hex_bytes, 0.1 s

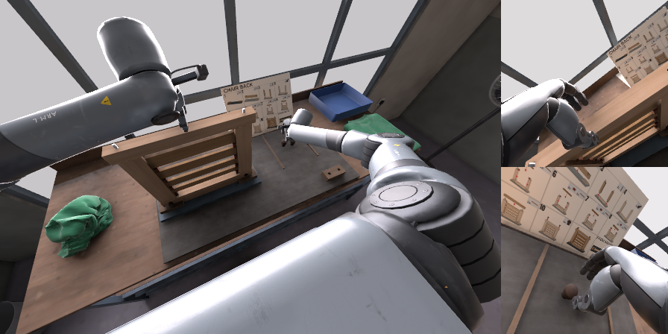R 194 655 669, 1 100 0, -6 0 100, 44, tips 17 16 123, 26 77 125, 6 77 125, -13 40 66. L -190 301 376, 2 100 1, 39 0 -92, 56, tips 17 -10 124, 27 -82 125, 6 -83 125, -16 -83 121. Base. Head -24 55. Camera 743, 0 82 57, 100 0 0

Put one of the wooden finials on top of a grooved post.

80C8038448008008008BD8008008008008008008008008008008008008008008008008008006BC800800800800800800800800800800800800800800800800800
